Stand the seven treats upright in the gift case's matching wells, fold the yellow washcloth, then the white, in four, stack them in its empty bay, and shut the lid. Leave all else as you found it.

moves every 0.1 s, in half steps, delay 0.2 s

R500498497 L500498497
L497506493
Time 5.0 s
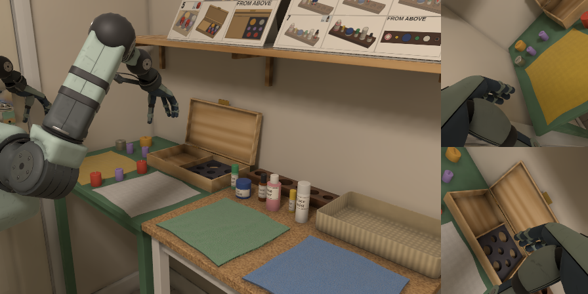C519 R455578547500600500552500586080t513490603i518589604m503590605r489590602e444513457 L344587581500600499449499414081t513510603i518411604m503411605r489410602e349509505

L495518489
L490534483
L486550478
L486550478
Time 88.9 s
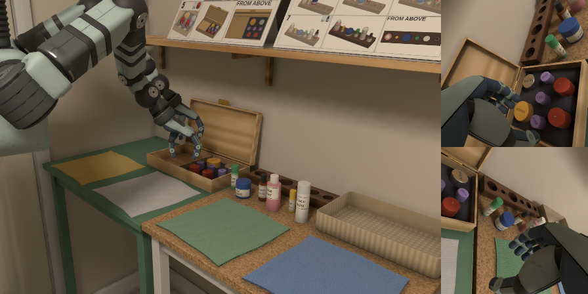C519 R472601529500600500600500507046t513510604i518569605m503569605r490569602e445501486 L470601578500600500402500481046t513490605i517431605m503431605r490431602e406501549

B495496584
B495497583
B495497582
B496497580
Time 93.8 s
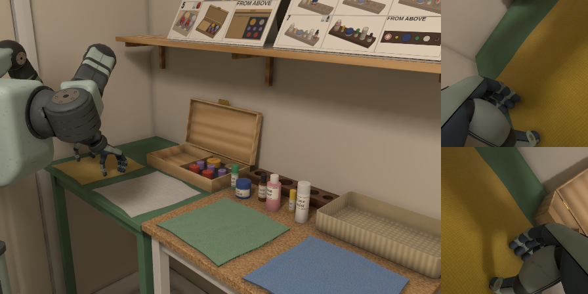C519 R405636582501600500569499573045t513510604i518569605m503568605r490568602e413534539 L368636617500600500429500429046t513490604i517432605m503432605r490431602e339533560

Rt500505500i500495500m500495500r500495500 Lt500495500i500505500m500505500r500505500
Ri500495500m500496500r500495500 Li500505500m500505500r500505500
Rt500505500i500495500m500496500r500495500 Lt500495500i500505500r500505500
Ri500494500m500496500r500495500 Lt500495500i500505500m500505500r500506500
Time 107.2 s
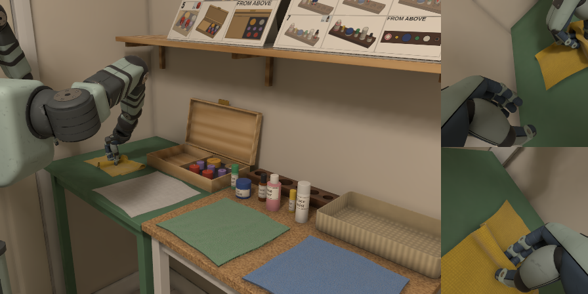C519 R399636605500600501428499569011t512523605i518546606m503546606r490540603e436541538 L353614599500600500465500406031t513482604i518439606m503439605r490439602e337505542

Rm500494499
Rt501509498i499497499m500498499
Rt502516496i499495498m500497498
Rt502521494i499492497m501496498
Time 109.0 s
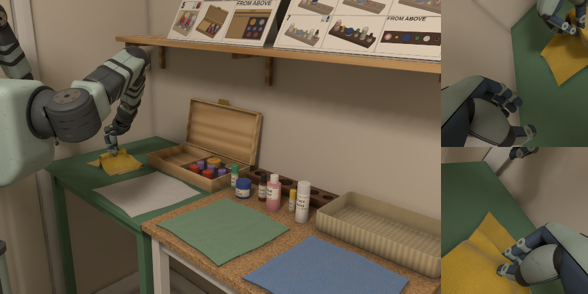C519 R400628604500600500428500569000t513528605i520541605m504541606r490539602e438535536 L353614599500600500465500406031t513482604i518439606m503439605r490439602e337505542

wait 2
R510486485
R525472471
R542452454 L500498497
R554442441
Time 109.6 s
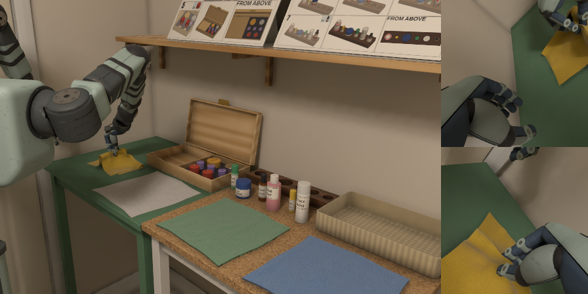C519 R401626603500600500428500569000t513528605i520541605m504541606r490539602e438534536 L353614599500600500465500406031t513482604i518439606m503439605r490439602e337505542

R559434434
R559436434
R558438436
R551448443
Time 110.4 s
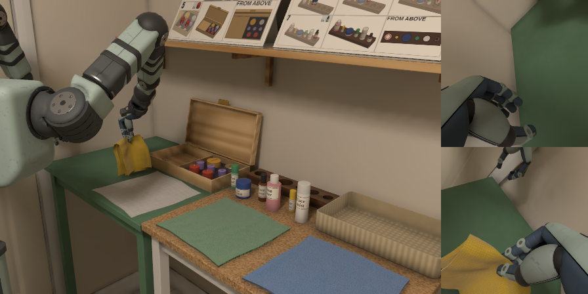C519 R419608583500600500428500570000t513528605i520541605m504541606r490539602e454512515 L354614599500600500465500406031t513482604i518439606m503439605r490439602e337505542

R454554541
R455550536
R460544533
R464542531
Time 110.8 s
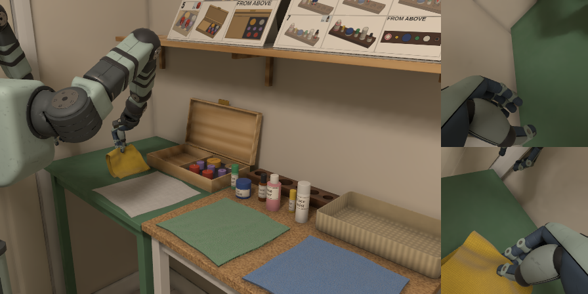C519 R409621593500600499428500569000t513528605i520541605m504541606r490539602e447522527 L353614600500600500465500406031t513482604i518439606m503439605r490439602e337505542

R468538528
R471534526
R474530523
R477524518
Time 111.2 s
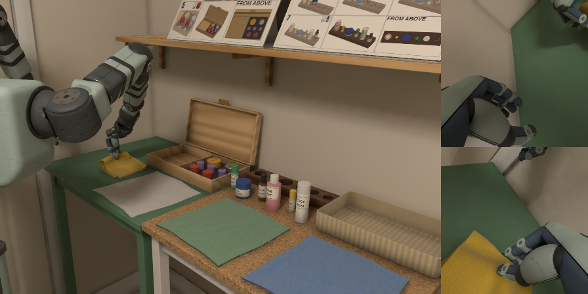C519 R402630599500600499428500569000t513528605i520541605m504541606r490539602e441532534 L353614599500600500465500406031t513482604i518439606m503439605r490439602e337505542

R486514510
hold
hold
hold
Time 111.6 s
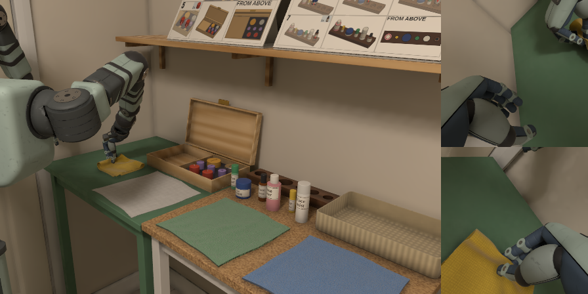C519 R398634603500600500428500569000t513528605i520541605m504541606r490539602e436538538 L353614599500600500465500406031t513482604i518439606m503439605r490439602e337505542

Rt501516495i497493497m500496498r499502501 L504498498t500503500i500496500m500496500r500496500
R501496498t500506498i498502500m499505500r499509501 L511500498t500507500i500493500m500493500r500493500
Rt500494499i499516501m499513500r499517501 L514500498500502500500t500507500i500493500m500493500r500493500
R500496497t500489500i499515500m500516500r500517500 L514500498
R500494497t500487500i499519499m500514499r501511499 L512500496500502500500
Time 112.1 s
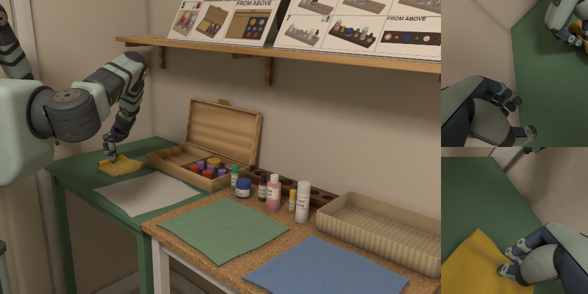C519 R398634603500600500428500569001t512529605i519542605m504542606r489541603e436538538 L354614599500600500465500406036t513485604i518436606m503436605r490436602e338505542

R498492499t500492500i499510499m500509499r501508499 L512502496501502498500m500499500
R500488497t500497500 L518502498501504498500t500501500
R500482497m500502500 L524502497500504500500e500506507
R500466497i500499501 L530500496500504500500e497506508
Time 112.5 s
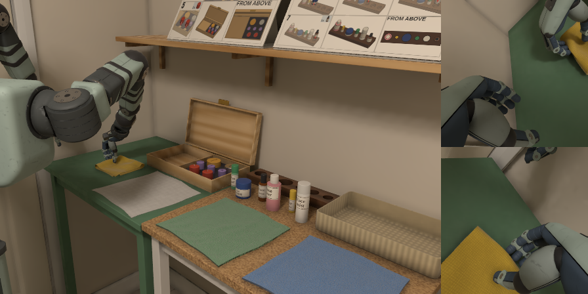C519 R398633603500600500428500569029t512518605i518560605m503559605r489558602e436538537 L357614599500600500464500407045t513489604i518432606m503432605r490431602e339505542

R502450497500502500500i500501501m500501501r500502500 L530500496500504500500e500508507
R511446488500510500500t500496499i500504500m500505500r500505500 L528502498500504500500e508508506
R519452479500520500500t500493500i500507500m500508500r500508500 L530502496500504500500e511510505
R529470474500530500500 L530502496500504500500e501510508
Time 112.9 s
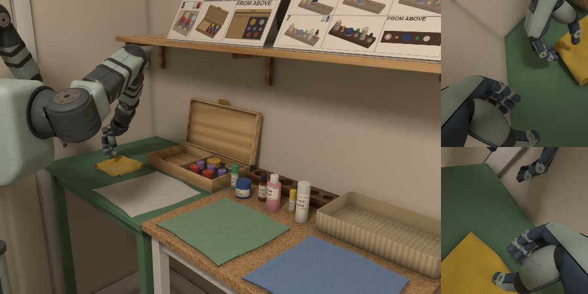C519 R398626603500600500428500570031t512517605i518561606m503561605r490561602e437533536 L363615599500600500461500408046t513490604i518432606m503431605r490431602e340506542

R534486470500536500500i500504500 L530502496500504500500e494510513
R535496468500538500500t500498500 L528502498500504500500e499510512
R535498468500538500500e520482482 L528502498500504500500
R535498468500538500500e517484483 L531502498501506498500
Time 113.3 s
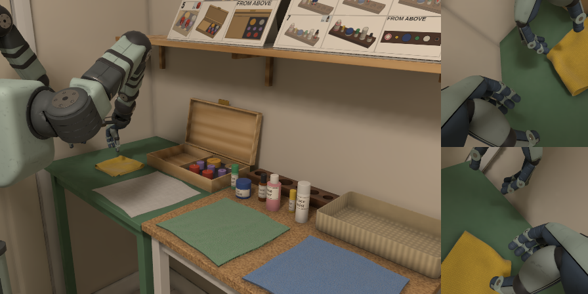C519 R404620598500600500444500583044t512511605i518568606m503568605r490569602e441524530 L369616599500600500458500409046t513490604i518432606m503431605r490431602e340508544

R535496468500540500500e513484485 L531502498e506512509
R535496468500540500500 L530502496500504500500e499512512
R535496468498538499500 L527502497500504500500e499512512
R535498468498538499500 L527502497500504500500e504512508
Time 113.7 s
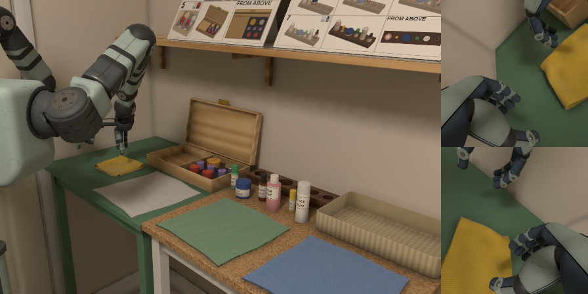C519 R412619592500600500469500595046t512510605i518569605m503569605r490569602e444519526 L376616599500600500455500411046t513490604i518432606m503431605r490431602e342509544

R535496468500538500500 L527502497502504501500
R536498467500538500500 L527502497502506501500
R536498467500538500500 L527500497e503512510
R535498468498538499500 L521500498e495512514
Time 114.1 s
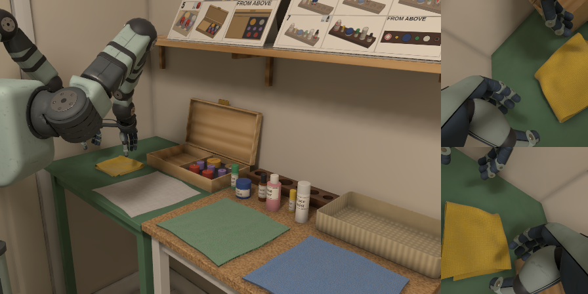C519 R419619585499600500498500600046t512510605i518569605m503569605r490569602e445516523 L382617598500600500452500412046t513490604i518432606m503431605r490431602e343511546

R534496470500538497500 L513502499500502500500e494512513
R534496470501538498500 L508502499
R532496469500538500500 L510500497501502498500
R526496474500530500500 L511498498501502498500
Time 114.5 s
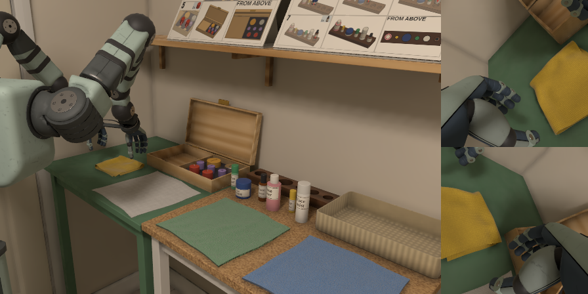C519 R427619579500600500525500597046t512510605i518569605m503569605r490569602e444513522 L387618598499600500450500413046t513490604i518432606m503431605r490431602e343513547

R518498481500520500500 L511500498
R510500490498510499500
R502500497498504499500
R498498499
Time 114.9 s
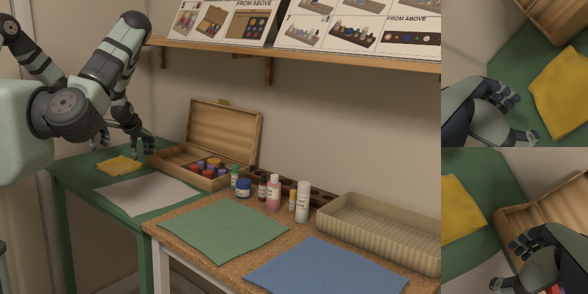C519 R433618573500600501546500589046t512510605i518569605m503569605r490569602e442511521 L389618598500600500449501414046t513490604i518432606m503431605r490431602e344514547

hold
hold
hold
R497500498
R496500499
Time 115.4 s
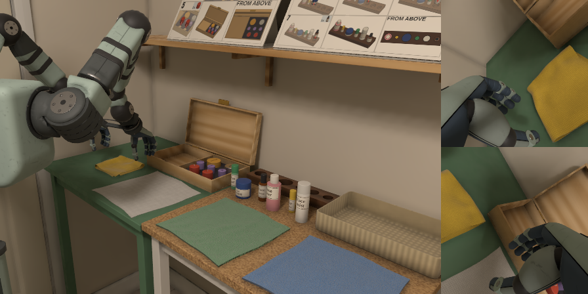C519 R433618573500600500547500588046t512510605i518569605m503569605r490569602e442511521 L389618598500600500449500414046t513490604i518432606m503431605r490431602e344514547

hold
hold
hold
B498500496
B492499483
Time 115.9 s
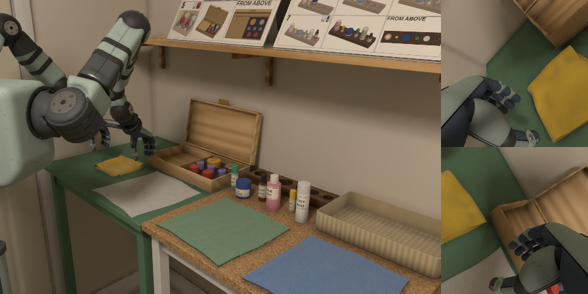C519 R433618573500600500547500588046t512510605i518569605m503569605r490569602e442511522 L389618598500600500449500414046t513490604i518432606m503431605r490431602e344514547

B484497465
B477496449
B472496439
B470497435
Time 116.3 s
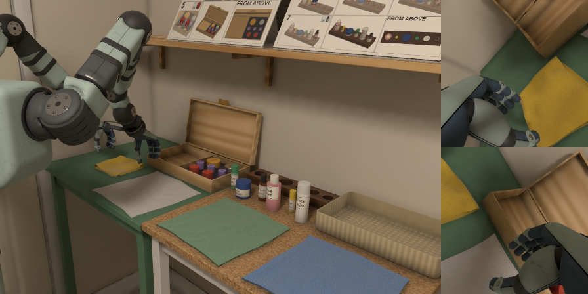C519 R439618564500600499553500585046t512510605i518569605m503569605r490569602e444511514 L398619592500600500443500418046t513490604i518432606m503431605r490431602e348514545

B471497437
B475497445
B482497459
B490498477
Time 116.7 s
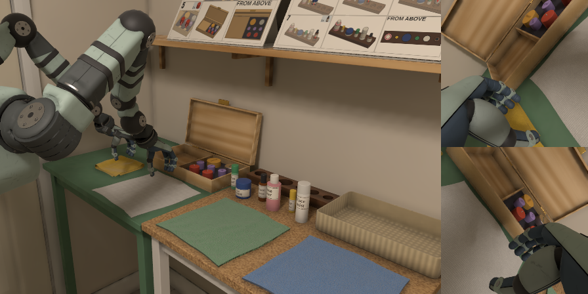C519 R455618535500600500568500573046t512510605i518569605m503569605r490569602e450511486 L419618570500600501429501430046t513490604i518432606m503431605r490431602e361514534

hold
L498500503
hold
hold
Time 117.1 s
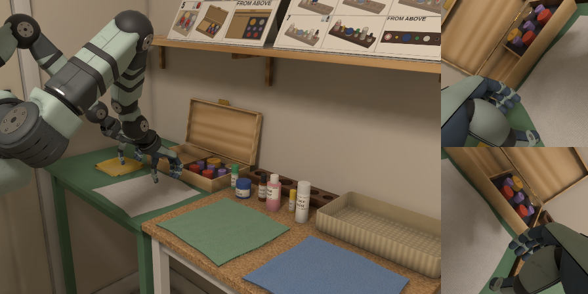C519 R459618526500600500572500569046t512510605i518569605m503569605r490569602e451512474 L425618563500600500425500434046t513490604i518432606m503431605r490431602e366514528

R497496493
hold
hold
hold
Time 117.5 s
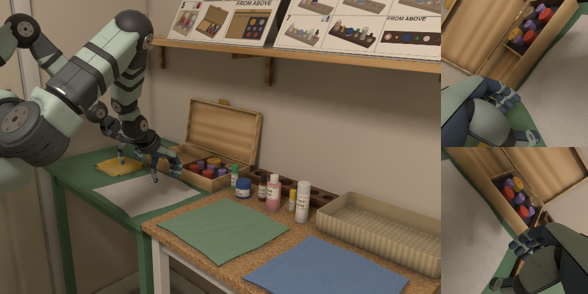C519 R458618526500600500572500569046t512510605i518569605m503569605r490569602e451511474 L425618563500600500425501434046t513490604i518432606m503431605r490431602e366514528

hold
hold
R498514496 L497514498
R498534496 L494534498
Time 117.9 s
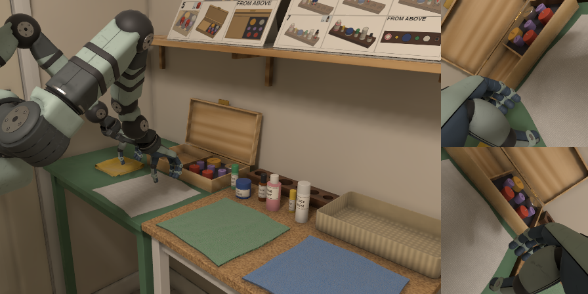C519 R458618526500600500572500569046t512510605i518569605m503569605r490569602e451511474 L425618563500600500425500434046t513490604i518432606m503431605r490431602e366514528

R497554498 L493554500
R497564498 L494562501500502500500
R496556495 L496556499e509548529
R498542496 L496542499e497540532
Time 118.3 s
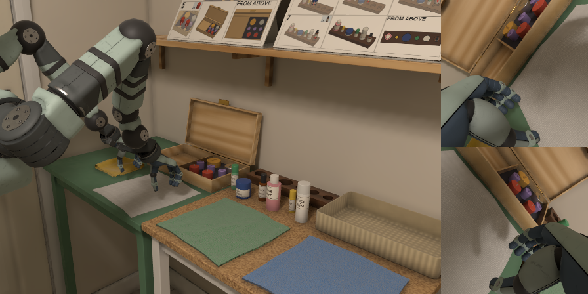C519 R458627525500600500572500569046t512510605i518569605m503569605r490569602e451516478 L424626563500600500425500434046t513490604i518432606m503431605r490431602e368518530

R497532498 L496532499e497534525
R497526498 L497526498
R498516499 L498516499
hold
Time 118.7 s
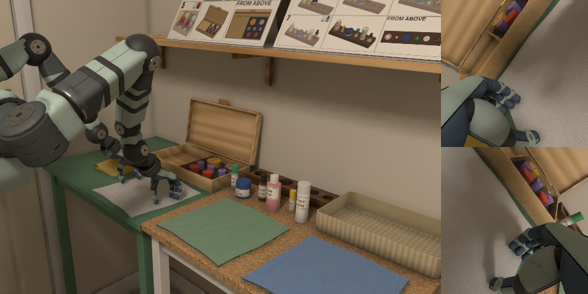C519 R458636525500600500572500569046t512510605i518569605m503569605r490569602e452524483 L423636563500600500424500435046t513490604i518432606m503431605r490431602e368527536

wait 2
Rt501502500i500498500m500499500r500498500 Lt500498500i500502499m500501500r500502500
Rt501505500i500495500m500495500r500495500 Lt500494500i500505500m500505500r500505500
hold
Ri500495500m500495500r500495500 Li500505500m500505500r500505500
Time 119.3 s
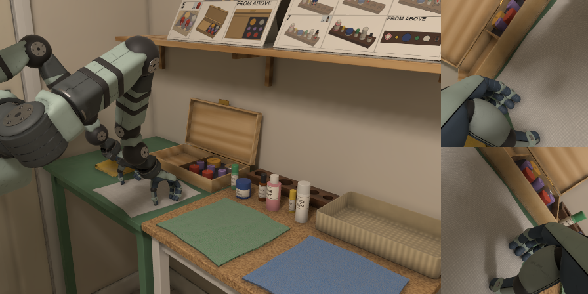C519 R458636525500600500572500569046t512510605i518568605m503568605r490569602e453525484 L423636563500600500424500434046t512490604i518432605m503432605r490432602e369528536

Rt500505500i500495500m500495500r500495500 Li500505500m500505500r500505500
Ri500495500r500495500 Lt500495500i500505500m500504500r500505500
Rt500505500i500495500m500496500r500495500 Li500505500m500504500r500505500
Rt501505500i500494500m500496500r500495500 Lt500495500i500505500m500504500r500505500
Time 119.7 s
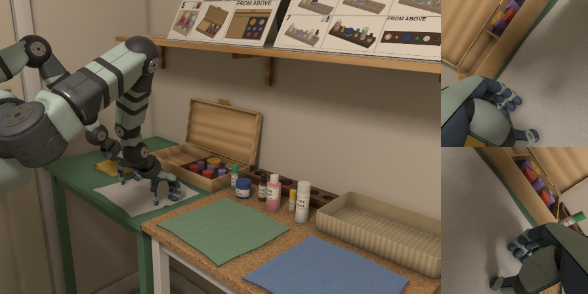C519 R458636525500600500572500569039t512512605i517564605m503563605r490563602e453525484 L423636563500600500424500435038t512488604i518438605m503437605r490438602e369528536

Rt501506500i500494500m500496500r500495500 Lt500495500i500505500m500504500r500505500
Ri500494500m500496500r500495500 Lt500494500i500505500m500504500r500505500
Rt500506500i500494500m500496501r500495500 Li500506500m500504500r500505500
Rt500506500i500494500m500496501r500495500 Lt501494500i500506500m500504500r500505500
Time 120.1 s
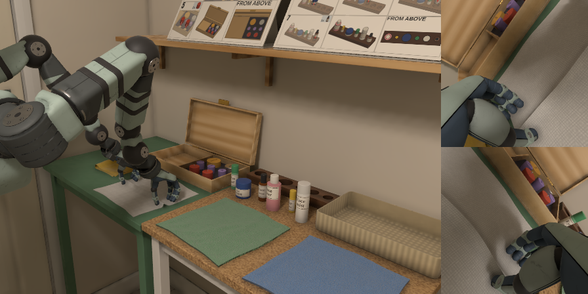C519 R458636525500600500572500569031t512514605i517558606m503558605r490556602e453525484 L423636563500600500424500435031t512486604i518444605m503442605r490444602e369528536

Rt500507500i500494500m500495500r500495500 Lt501494500i500506500m500504501r500505500
Rt500507500i500493500m500494500r500495500 Lt501493500i500506500m500504501r500505500
Rt501507500i500493500m500494500r500495500 Lt500493500i500506500m500505500r500505500
Rt501508500i500493500m500495500r500495500 Lt500493500i500507500m500506500r500505500
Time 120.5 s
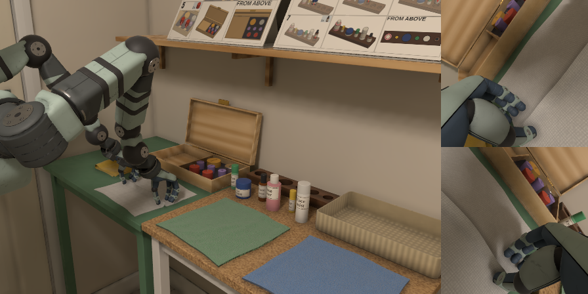C519 R458636525500600500572500569021t512518605i517552606m503553605r490550602e453525484 L423636563500600500424500434022t512483605i518450606m503447605r490450602e369528536

Rt501508500i500492499m500494500r500495500 Lt500493500i500507499m500505500r500505500
Rt500508499i500492498m500494500r500495500 Lt500492500i500507498m500505500r500505500
Rt500505499m500494500r500495500 Lt500497499m500506499r500505500
Rt500502499m500494500r500495500 Lm500506499r500505500
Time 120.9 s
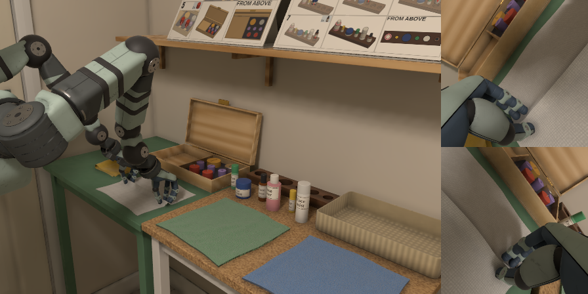C519 R458636525500600500572500569008t512525605i518544606m503547606r489544602e453525484 L423636563500600500424500435012t512479605i518456606m503453606r490456602e369528536

Rt500505499m500499500 Lm500505500
Rt501511497i499496498m500499499 Lm500504500
Rt502517495i499493497m500499498 Lt501490499m500500499
Rt502518494i499492496m500498498 L497506498t501484497i499503499m500500499
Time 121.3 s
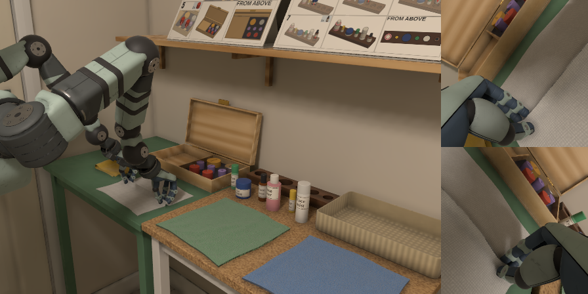C519 R458636525500600500572500569000t512526605i518539605m503540605r489539602e453525484 L424636563500600500424500434006t512478605i518460605m503459605r489461603e369528536

Lt502480494i499506497m500501498
Lt502482495i499507497m500502499
R501502498 L498504499i499508497m500503499
R501486498 L498488499
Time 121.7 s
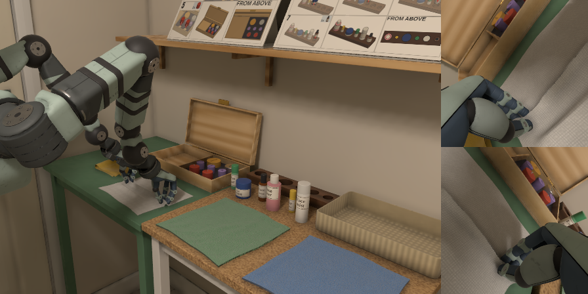C519 R458636525500600500572500569000t512529605i517540605m503541605r489538602e453525484 L423636563500600500424501434001t512474605i518460605m503460604r489462602e369528536

R500466497 L498470499
R498454496 L496456499t501483494i498509496m501505498
R498454496 L495456497m501505498
R498470496 L497472498t501483495
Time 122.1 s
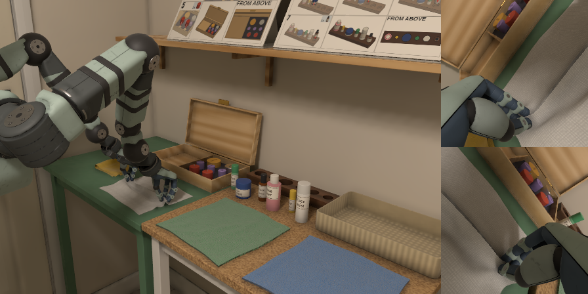C519 R458634525500600500572500569000t513530604i517541605m503541605r489538602e452523482 L424633563500600500424500434000t513472605i519460605m503460605r489462602e368526535

Li495507497
R500500500
L499500502i496508496m500506497
Li499510495
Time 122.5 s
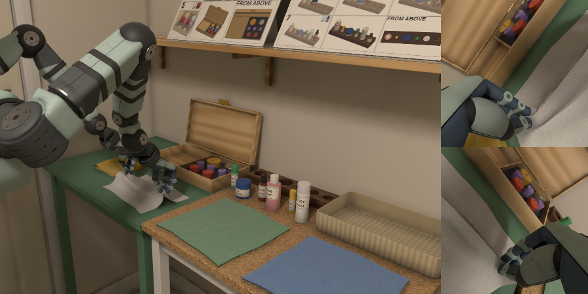C519 R458627525500600500572500569000t513530604i517541605m503541605r489538602e451518479 L423627563500600500425500434000t513471605i521461605m503460605r489462602e366521534

Li499511495
Lt501483494
Li496509496
Lm502505498
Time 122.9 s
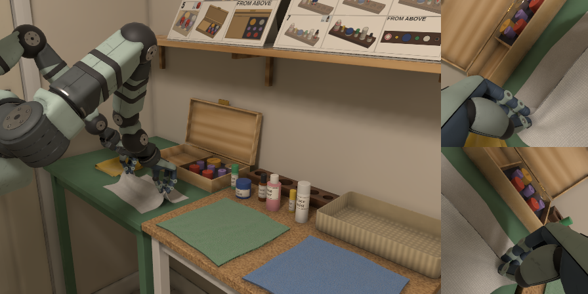C519 R458628525500600500572500569000t513530604i517541605m503541605r489538602e451518479 L423628563500600500425500434000t513470605i521460605m502461605r489462602e366521534

R497496498 L497496498
R491480491 L489480492
R483460483 L482462484
R471438472 L470438474t501483494
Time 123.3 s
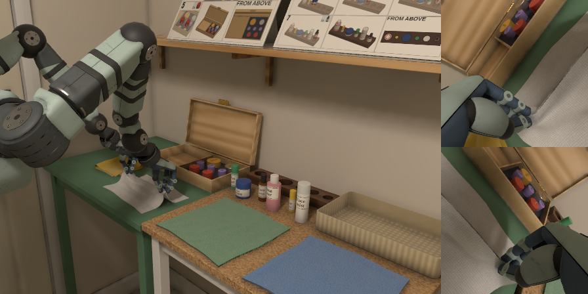C519 R458627525500600500572500569000t513530604i517541605m503541605r489538602e451518479 L423627563500600500424500434000t513470605i522461604m503461606r489462602e366521534

R464424467 L463422469
R471424472 L470424474
R484444484 L485442487
R514490512 L514490512
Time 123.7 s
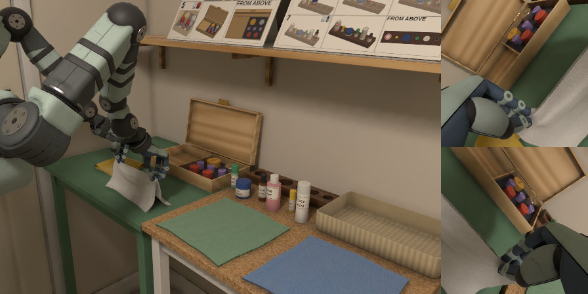C519 R452614520500600500572500569000t513530604i517541605m503541605r489538602e447508473 L417614558500600501424501434000t514470605i522461604m504461606r489462602e360510529

R539532535 L536532535
R549552545e538554532 L548554544
R546554542 L546552542
R541550536 L541548536
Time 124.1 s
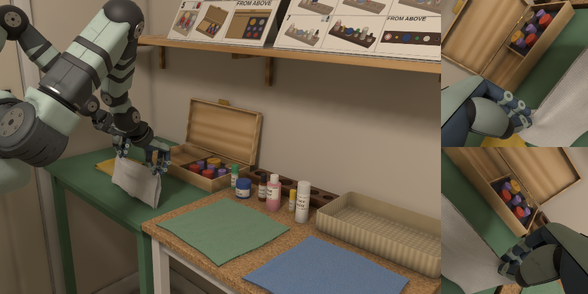C519 R456613523500600500572500569000t513530604i517541605m503541605r489538602e447506470 L421614561500600500425500434000t514470605i522461604m504461606r489462602e359509529

R538546532 L536544533
R535542530 L531540529
R532538528 L529538528
R529536525 L528534527
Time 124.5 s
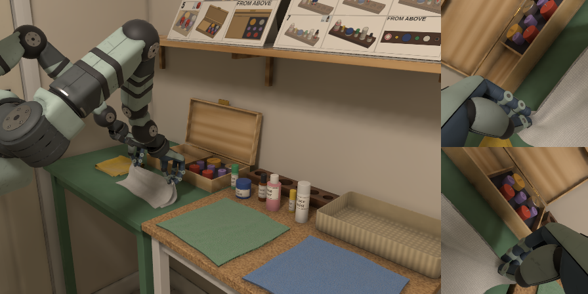C519 R465624531500600500572500569000t513530604i517541605m503541605r489538602e453516476 L430624569500600500425500434000t514470605i522461604m504461606r489462602e367521534

R527534524 L524532525
R524530522 L522526521
R519522518 L517522517
R510512510 L509512511
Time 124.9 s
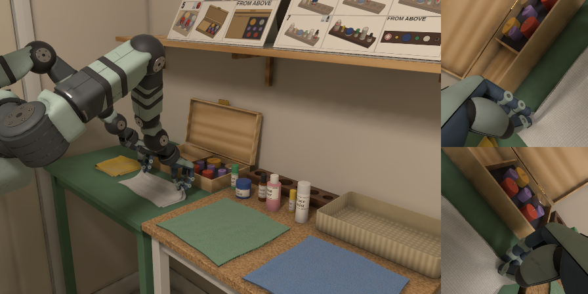C519 R471631537500600500572500569000t513530604i517541605m503541605r489538602e456524480 L436632575500600500425500434000t514470605i522461604m504461606r489462602e371532536

L500502503
hold
hold
hold
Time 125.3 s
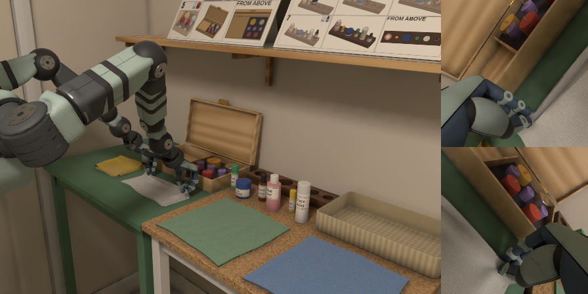C519 R473634539500600500572500569000t513530604i517541605m503541605r489538602e456528482 L438634577500600500425500434000t514470605i522461604m504461606r489462602e373537537

hold
R498498499500502500500t502515495i499491497r500501500 Lt501484494i495507496r500499500
Rt501507497i500500499m501504500r499508501 L498496499t500492497i496499500m500497499r499492501
R498496499t500495500i501512501m500514501r499517501 Lt500505499i498488501m500489499r498481502
R500494497t500488500i501518501m501515500r499521500 L497494500t500512500i499481501m500480500r499481501
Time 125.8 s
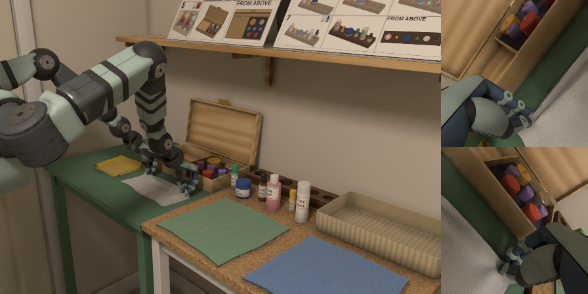C519 R473634539500600500572500569000t513530604i517541605m503541605r489539602e456528482 L439634577500600500425500434000t513470605i520460605m504461606r489462602e373537537

Rt500486501i500519500m500515501r500515499 Lt500514500i499480500r500488499
R497494498t500491500i500511499m500509500r501509499 L498494499t499510500i499487499m500488500r502492498
R496488499i500504499 L498488496t500504500i499495499r501495499
R497480500 L498482496
